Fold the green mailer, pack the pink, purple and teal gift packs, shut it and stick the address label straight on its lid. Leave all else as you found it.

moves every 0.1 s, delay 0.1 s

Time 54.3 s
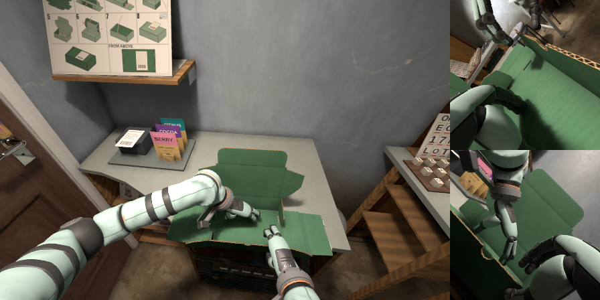C542 R527624295494587549500451587033t513517604i517564605m504563605e576629207 L510639321501599513400501505076t514504604i518416605m504417605e421601290 E508534

R524506462514502521500t499500500m500497500e549463440 Lt512493501i499500501
R528513466506492525500t500505499i500495499m500497499e559452453 Lt512493501m499499501
R530521476494491522500t500497500i500499500m500498500e556454476
R529524486485493514500
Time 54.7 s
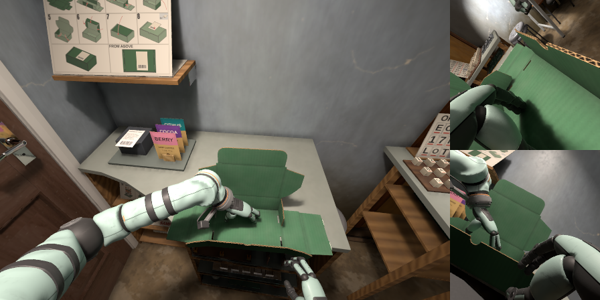C542 R537628280468574560517442580027t513521604i517560605m504561605e596613183 L510639322501599513400501505075t513504605i517416606m503416605e421601291 E508534

R522520495485496505500
R514514501488499499500 Lt512493501m500499500
R506507502
R501501501498501499500 Li501499499
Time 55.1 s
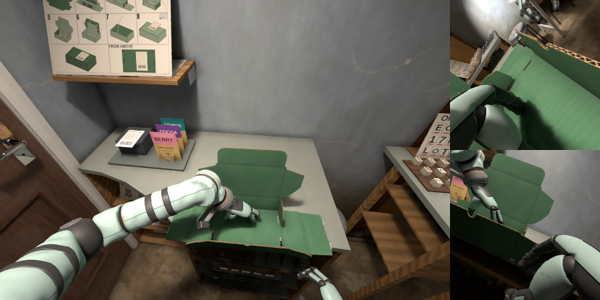C542 R545636277460581543517460590030t513518604i517561605m504561605e611602185 L510639322502599513400501505075t513505605i517417606m503417605e420601290 E508534

Lt511493501
hold
Li501500500
hold
R499499500
Lm499498500
R499499500
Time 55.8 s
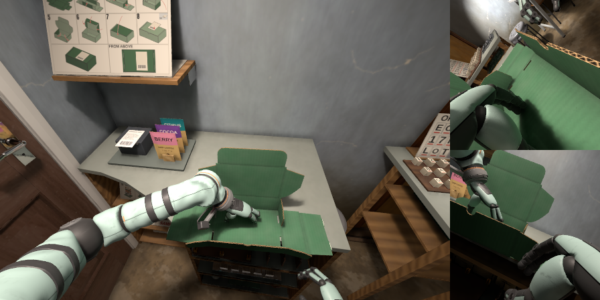C542 R545637277461581543517461590030t513518604i517561605m504561605e611602186 L510639322501599513400501505076t513505605i518416605m504417605e421601291 E508534

Lt510493501
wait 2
R499495501503498501500
R498489501506494502500t500498500i500501500m500501500 L498511499i501501501
R494483505510491501500t500493500i500507500m500506500 Lm501500501
